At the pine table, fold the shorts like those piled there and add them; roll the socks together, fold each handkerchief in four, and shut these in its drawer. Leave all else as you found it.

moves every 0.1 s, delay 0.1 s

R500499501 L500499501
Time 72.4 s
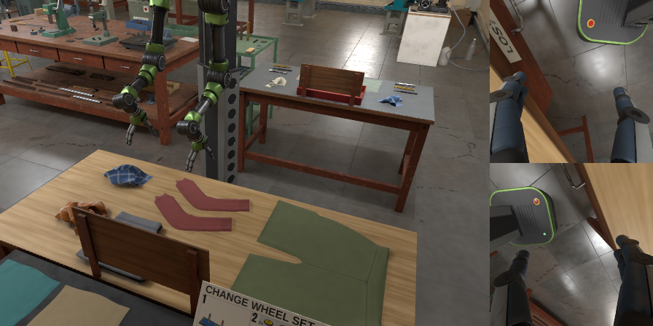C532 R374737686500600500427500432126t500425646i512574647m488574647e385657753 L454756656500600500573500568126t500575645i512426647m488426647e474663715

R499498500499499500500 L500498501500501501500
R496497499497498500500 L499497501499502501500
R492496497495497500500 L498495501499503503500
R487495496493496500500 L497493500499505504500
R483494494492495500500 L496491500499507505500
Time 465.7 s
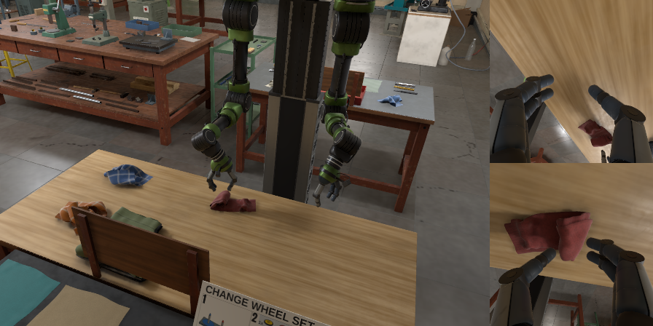C532 R485735577500600500400500506046t500468645i512531647m488531647e500669657 L584714533500600500422500438052t500535645i512466646m488465646e603668629

hold
R498500502499501499500i500501500m500501500
R495501503499503497500
R491504505499506495500
R489507506499507493500
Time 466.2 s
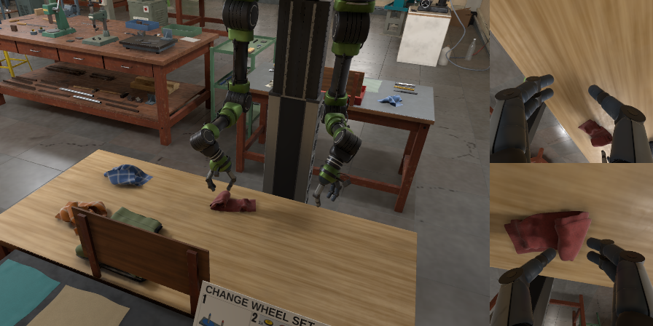C532 R483736578503600499400503509046t500468645i512531647m488531647e500669657 L584714533500600500422500438052t500535645i512466646m488465646e603668629

R488511506499508491500
R489515506499509491500
R492517504499509491500
R495519503499507493500
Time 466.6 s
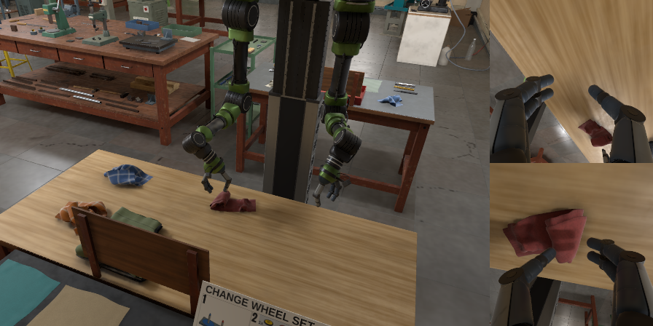C532 R480740579514599497403514519046t500468645i512531647m488531647e499669656 L584714533500600500422500438052t500535645i512466646m488465646e603668629

R498519502499505495500
R500519501
R500519501
R500518501
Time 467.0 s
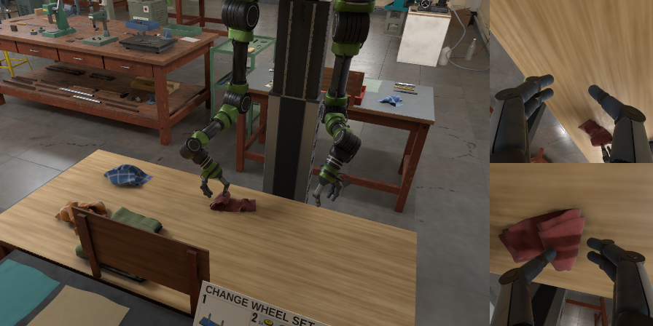C532 R479747580518598496405519523046t500468645i512531647m488531647e498669654 L584714533500600500422500438052t500535645i512466646m488465646e603668629

R500514501
R500510501
R501506501
hold
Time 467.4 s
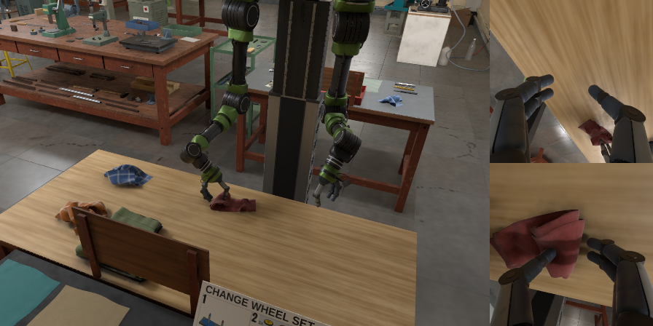C532 R479751580518598496405519523047t500467645i512531647m488531647e497669653 L584714533500600500422500438052t500535645i512466646m488465646e603668629

Rt500500501
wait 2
R501502501t500505500i500495500m500495500
R503502501
R504502500500500500500t500505500i500495500m500495500
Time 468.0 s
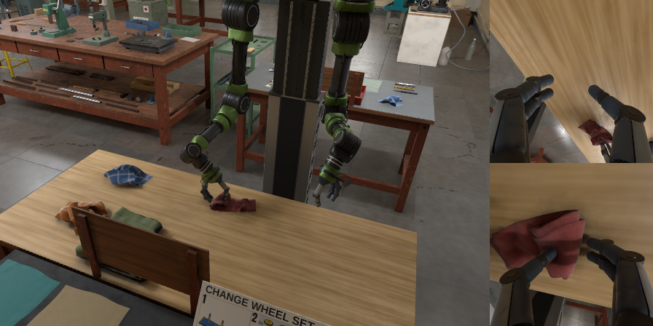C532 R479751579519598495405519523042t500470646i512528647m488528647e497669653 L584714533500600500422500438052t500535645i512466646m488465646e603668629

R504502500t500505500i500495500m500495500
R504502501500500499500t500505500i500495500m500495500
R504502501500500499500t500505500i500495500m500495500
R504503501500500499500t500505500i500495500m500495500
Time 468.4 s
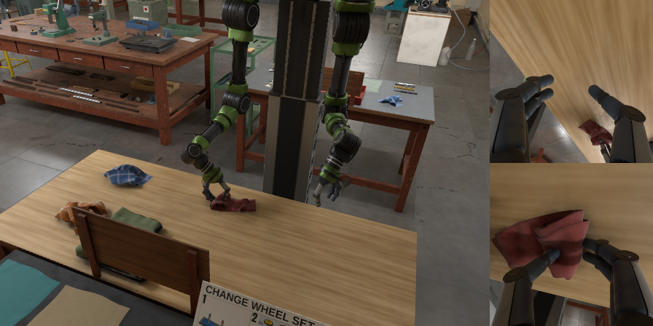C532 R481751579520598495405521523031t500474645i512523647m488523646e497669653 L584714533500600500422500438052t500535645i512466646m488465646e603668629

R504503500500500498500t500504500i500495500m500495500
R505503500500500498500t500504500i500495500m500495500
R505503500499500498500t500499500i500495500m500495500
R505503501499500498500i500495500m500495500
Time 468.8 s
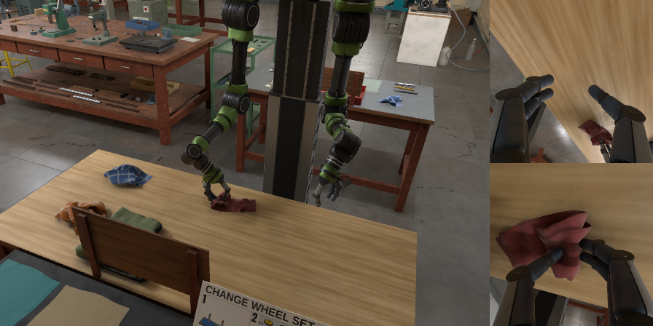C532 R482751579523597494406524523023t500478645i512518647m488518647e497669652 L584714533500600500422500438052t500535645i512466646m488465646e603668629

R504503501499500497500i500495500m500495500
R504503501499500495500i500495500m500495500
R504503501499500495500t500498501i500494500m500495500
R504502501i500494500m500495500
